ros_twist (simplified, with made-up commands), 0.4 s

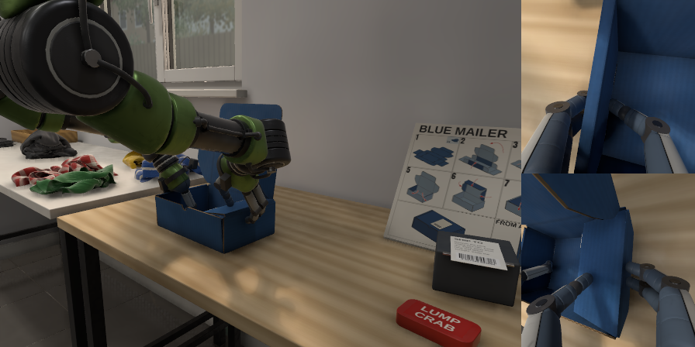R 459 -41 84, 41 39 -83, 20 -92 -33, 45, tips 0 -30 144, 12 32 146, -12 32 146. L 463 187 20, 35 19 -91, 11 -98 -17, 2, tips 0 7 142, 12 -12 145, -12 -12 146. Base. Camera -72 -619 330, 70 68 -21, 70 -72 1

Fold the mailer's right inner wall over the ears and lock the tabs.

right_twist: {linear: {x: -0.007, y: 0.013, z: -0.071}, angular: {x: -0.31, y: -0.03, z: -0.17}}
right_gripper: {position: 0.043}
right_thumb: {thumb_x: 0.000, thumb_y: -0.009, thumb_z: 0.003}
right_index: {index_x: 0.000, index_y: 0.005, index_z: 0.001}
right_middle: {middle_x: 0.000, middle_y: 0.003, middle_z: 0.002}
left_twist: {linear: {x: 0.000, y: -0.001, z: 0.000}, angular: {x: 0.00, y: 0.00, z: 0.00}}
left_gripper: {position: 0.000}
left_thumb: {thumb_x: 0.000, thumb_y: 0.000, thumb_z: 0.000}
left_index: {index_x: 0.000, index_y: 0.000, index_z: 0.000}
left_middle: {middle_x: 0.000, middle_y: 0.000, middle_z: 0.000}
cmd_vel: {linear: {x: 0.000, y: 0.000}, angular: {z: 0.000}}
